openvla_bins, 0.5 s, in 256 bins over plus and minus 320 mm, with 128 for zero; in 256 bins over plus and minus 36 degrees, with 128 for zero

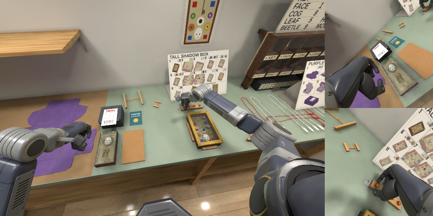R 139 -10 810, 0 68 74, -26 -71 65, 11, tips 15 29 125, 15 65 125, 6 44 75, -10 40 66, -21 39 59. L -309 140 518, 0 68 73, 2 73 -68, 9, tips 18 -30 107, 18 -64 108, 7 -44 74, -10 -40 66, -22 -39 59. Base. Camera 619, 0 -68 -74

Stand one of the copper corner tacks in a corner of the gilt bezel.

128 128 128 128 128 128 8 128 129 128 128 124 128 128 128 128 128 128 128 128 128 128 128 128 128 128 128 128 24 128 128 128 128 128 128 128 128 128 128 128 128 128 128 128 128 128 128
